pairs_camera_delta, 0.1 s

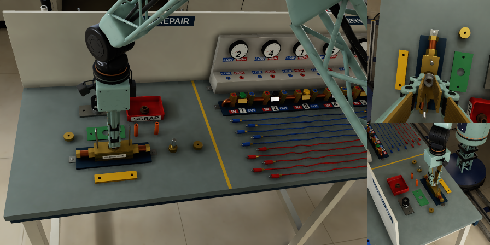R -209 43 1031, -12 69 71, -21 -72 67, 20. Camera 876, 12 -69 -71

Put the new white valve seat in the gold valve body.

position x=-2 y=+2 z=+2 rotation rx=+0.1 ry=+0.0 rz=+0.1 grip=-20
